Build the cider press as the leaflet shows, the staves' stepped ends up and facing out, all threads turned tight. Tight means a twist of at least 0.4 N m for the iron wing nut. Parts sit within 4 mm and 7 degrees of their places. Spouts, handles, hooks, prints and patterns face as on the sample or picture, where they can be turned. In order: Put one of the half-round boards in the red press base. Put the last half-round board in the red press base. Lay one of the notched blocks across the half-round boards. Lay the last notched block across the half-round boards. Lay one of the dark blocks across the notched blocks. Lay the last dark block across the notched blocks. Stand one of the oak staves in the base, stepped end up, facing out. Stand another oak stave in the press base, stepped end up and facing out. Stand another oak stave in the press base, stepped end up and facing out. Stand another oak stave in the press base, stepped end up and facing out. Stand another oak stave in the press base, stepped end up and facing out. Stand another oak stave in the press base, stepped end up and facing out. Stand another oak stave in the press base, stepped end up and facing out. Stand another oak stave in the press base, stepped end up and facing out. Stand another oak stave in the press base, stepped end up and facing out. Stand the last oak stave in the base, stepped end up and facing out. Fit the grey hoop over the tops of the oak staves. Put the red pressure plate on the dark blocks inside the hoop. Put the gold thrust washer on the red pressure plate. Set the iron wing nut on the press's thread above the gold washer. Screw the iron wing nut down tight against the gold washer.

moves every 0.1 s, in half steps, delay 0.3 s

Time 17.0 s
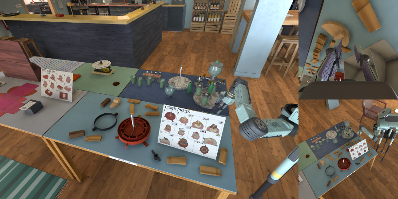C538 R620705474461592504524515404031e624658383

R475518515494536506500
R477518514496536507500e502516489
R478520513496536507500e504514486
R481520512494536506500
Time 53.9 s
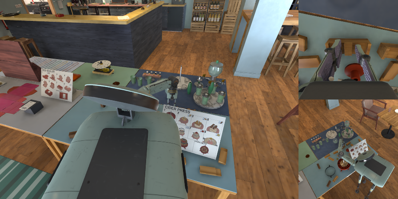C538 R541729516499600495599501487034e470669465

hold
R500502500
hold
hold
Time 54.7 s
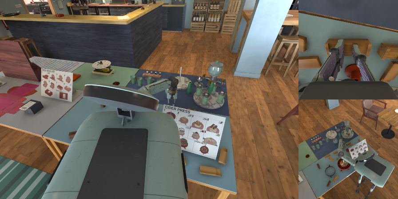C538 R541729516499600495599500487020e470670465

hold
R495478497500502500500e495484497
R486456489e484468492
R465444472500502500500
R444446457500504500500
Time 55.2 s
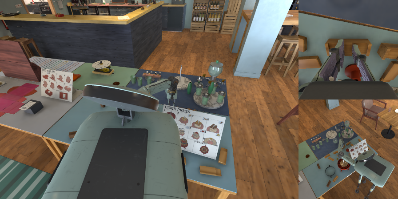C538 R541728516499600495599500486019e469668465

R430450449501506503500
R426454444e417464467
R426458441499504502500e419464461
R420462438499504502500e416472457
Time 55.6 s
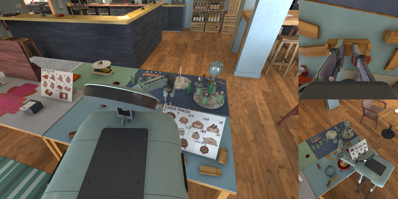C538 R530716508498600496599501483019e456661460

R420466438499504502500e418478453
R421472441499504502500e423480449
R418476439497506501500e420486443
R415478440e420494438
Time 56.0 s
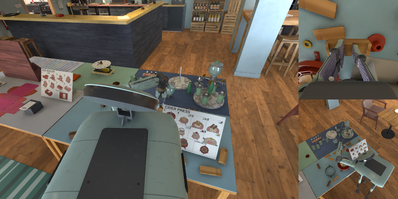C538 R514708495497600497598502481019e437654451

R417482441497504498500e424498436
R419484440497506498500
R417484436497506501500
R416486438497506501500
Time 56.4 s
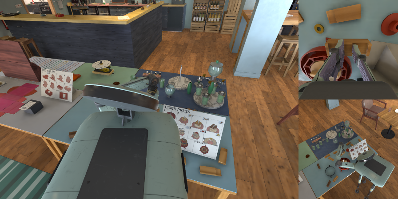C538 R496704481498600497597501477019e420652437

R418490439497506501500e439512419
R423494442497506501500e446512419
R438506449498506499500
R457516463498504499500
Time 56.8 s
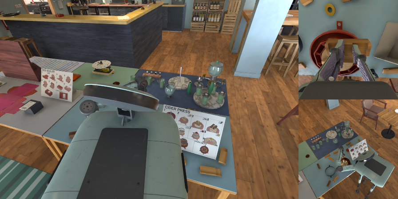C538 R478701468498600496596501473019e405655420

R477512479
hold
hold
hold
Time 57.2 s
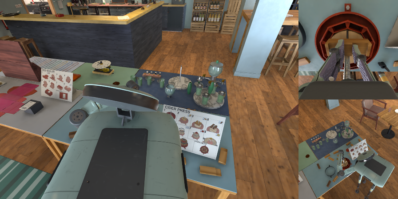C538 R468703459499600495595500470019e398659409

R498510496
R496520491500502500500
R497524493
R499524497
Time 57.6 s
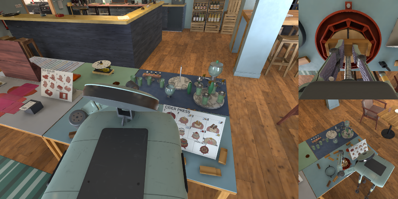C538 R468704459498600495595500470019e398659408

R501524498
R499522497
R500512500
R500504500
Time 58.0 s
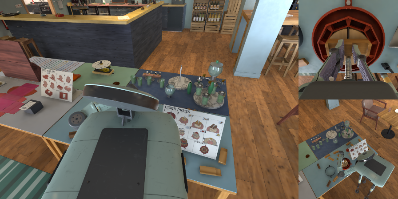C538 R468709458498600495595500469019e397662408

hold
hold
R500502500500500500510
hold
hold
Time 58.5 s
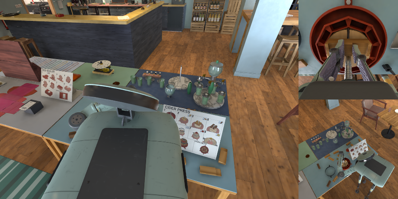C538 R468711458498600495595500469019e396663408

hold
hold
hold
R502488504
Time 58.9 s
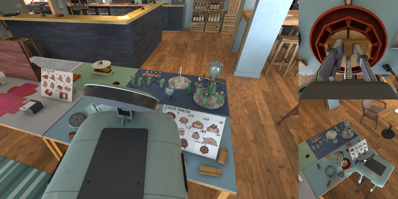C538 R468711458498600495595500469030e396663408

R508468510e510480511
R527462528499500497500e521472531
R555472552499500495500e537474562
R578486561497500493500
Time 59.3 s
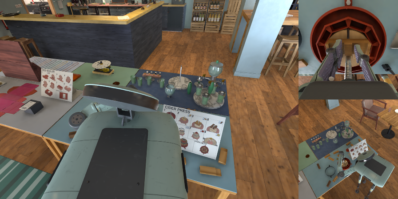C538 R468708459498600495595500469030e397662409

R590494556499500495500
R597494549500500496500
R604494541500500496500e569484576
R605496535500498496503e571484568
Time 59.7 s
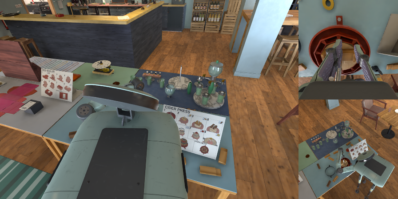C538 R483704470502600493595496469030e407657425

R603498531500498496500e572488562
R606500533
R605502535502498497500
R603504534504498498500e582496549
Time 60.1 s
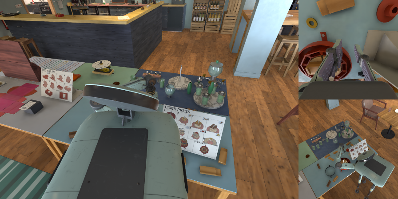C538 R508703479505600492595493470033e423654441

R602506533504498498500e585496544
R604504532505496499500e592498541
R603506534507496500500e596496534
R603506534510496503500e600496527
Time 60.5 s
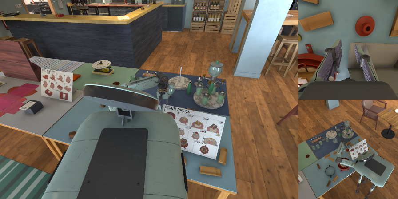C538 R528703486506600493595492471033e442653453

R602506533511496504500e603498522
R604512532511496504500e609500516
R600520535514496504500e606506510
R595534536515496502500e596516507
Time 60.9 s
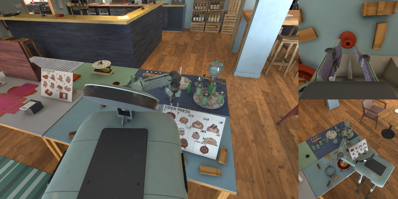C538 R550704493504600499596496473033e465653460

R586550535515496502500e588524504
R569560529514496499500
R542562520515498495500
R519548511510500495500
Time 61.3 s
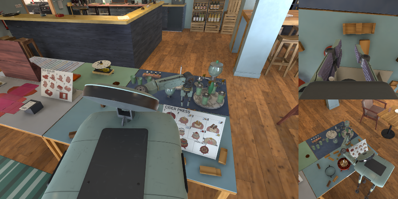C538 R571711501501600508597501476033e487656461

R506526506505500496500
hold
hold
hold
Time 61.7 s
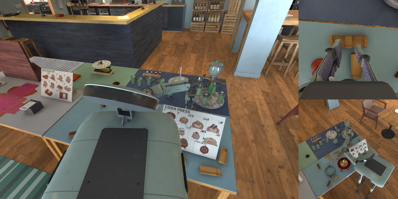C538 R577721503503599515597500477033e491661462

R500520500
R500538500
R499540502e498512503
R500526500
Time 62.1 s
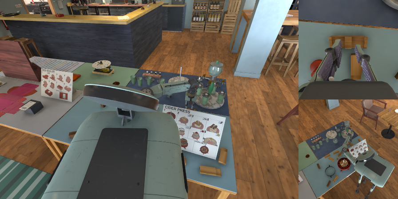C538 R577723504504599515597500477033e490662463

R501512498
hold
hold
R500500500500500500468
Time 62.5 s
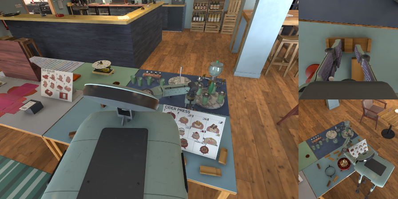C538 R577729504504599515597500477033e490664463

hold
R500502500
hold
hold
hold
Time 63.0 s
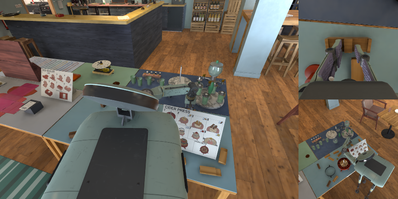C538 R577729504504599515597500477025e490664463

hold
hold
hold
hold
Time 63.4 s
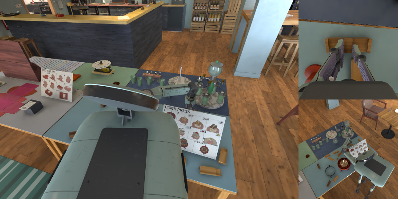C538 R577729504504599515597500477020e490664463

R499476497
R499450490
R492430470501500503500
R489422449
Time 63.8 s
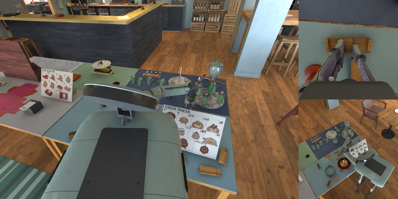C538 R577728503504599515597500477019e490664463

R483424436e472468492
R476428427
R472434422e464478495
R472436422e466490498
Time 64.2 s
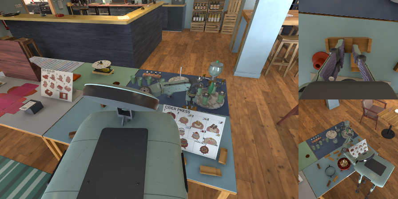C538 R575712494503599516597501477019e486656461

R472438422498500499500
R471440424
R475450433
R481462446
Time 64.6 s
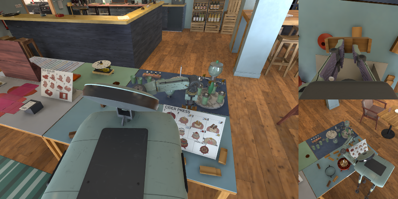C538 R569697477504599516597500477019e478652460

R489480472
R496494491
hold
R502500501
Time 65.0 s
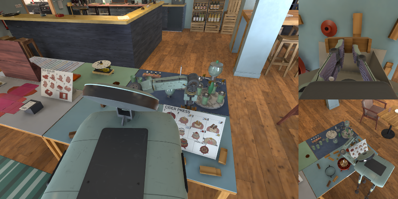C538 R565689466504599516597500477019e474647458

hold
B500503503
B501508509
B502514516
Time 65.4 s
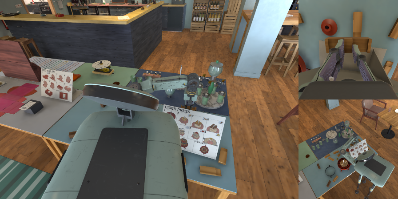C538 R565689466503599515597500477019e475647458

B504520523
B504525529
B505529534
B505533538
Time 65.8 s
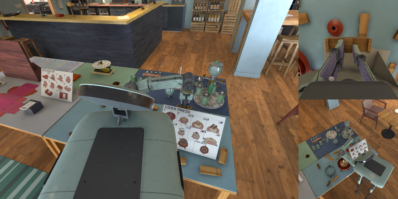C538 R553689470502599515598501481019e463647459

B506537541
B506540545
B506541547
B506542549
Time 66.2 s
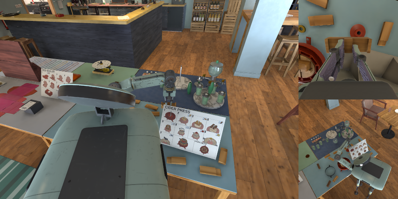C538 R521689481501599515600500492019e433647459

B506543549
B506542547
B505539544
B505536542
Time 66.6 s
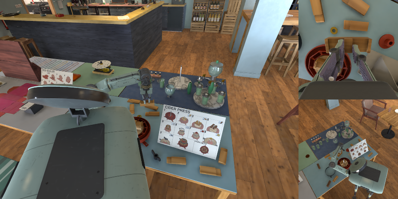C538 R479689489499599515600500507019e395647455

B505534540
B505531535
B504526530
B503521524
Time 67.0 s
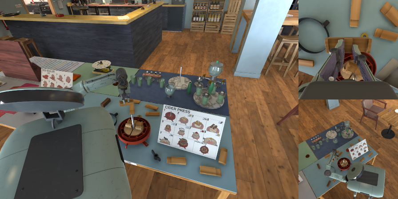C538 R441689490497599515598500520019e362647446

B503515517
B502509510
B501504505
hold
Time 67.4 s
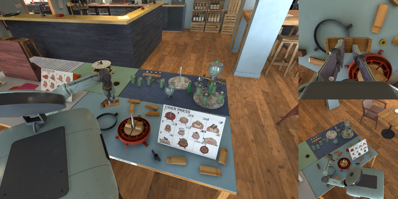C538 R419689489496599515596500527019e343647438

hold
hold
hold
R514502473500508500500
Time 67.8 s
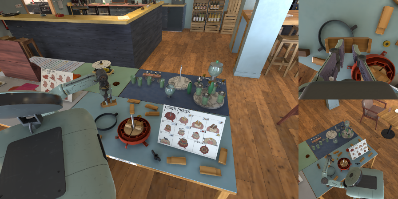C538 R417689489495599515596500528019e341647438

R528504445497516501500
R539506423497522501500e503496499
R547506409496526500500e506494501
R548510401495526501500e511496504
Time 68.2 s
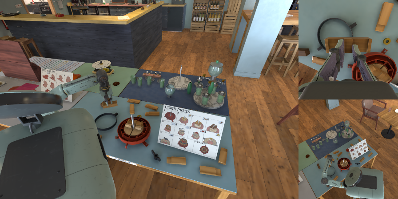C538 R419690483496599515597501522019e341648438

R548514401495526501500e515500509
R549516399496528500500e523498512
R553518404497528501500e532496517
R561522410497524501500e552514534
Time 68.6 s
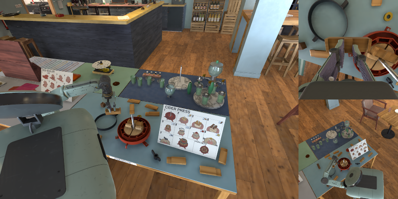C538 R430692463498599513600502503019e343646438

R572522422497524501500e571526545
R585522444501522498500e586516540
R594522463502520497500
R583526482503518495500
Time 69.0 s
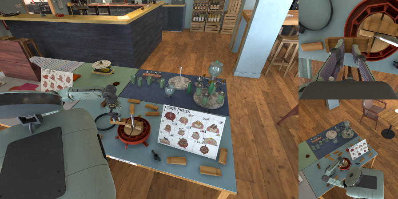C538 R443696443499599512599503483019e354648445

R563530500504514493500
R532520505503508495500
R510506503
hold
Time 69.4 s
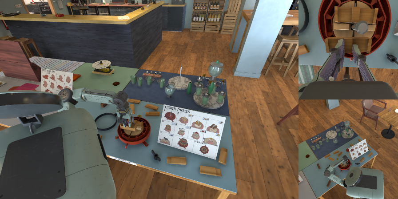C538 R460702438503599514596501471019e370650450

hold
R501508505
R504518509
R505524508
